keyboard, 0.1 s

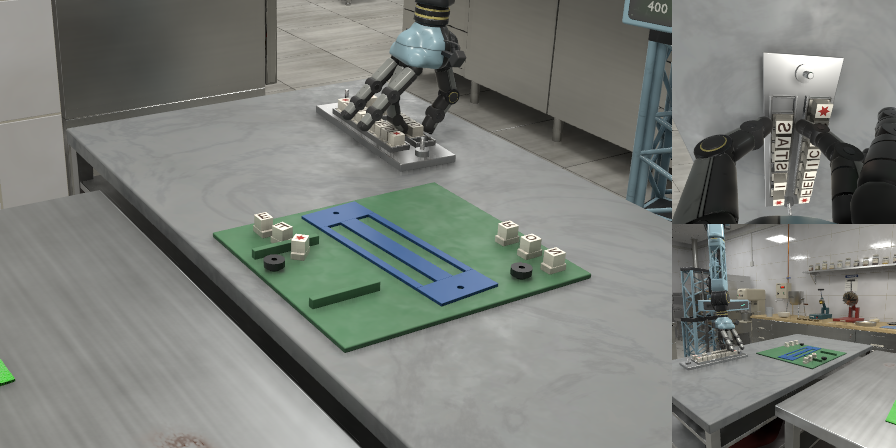R 154 652 1828, -9 99 -5, -89 -11 -45, 29, tips 0 -27 176, 30 121 160, 0 26 178, -30 121 160. Camera 702, 1 42 91, 100 -2 0

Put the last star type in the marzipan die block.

> r3
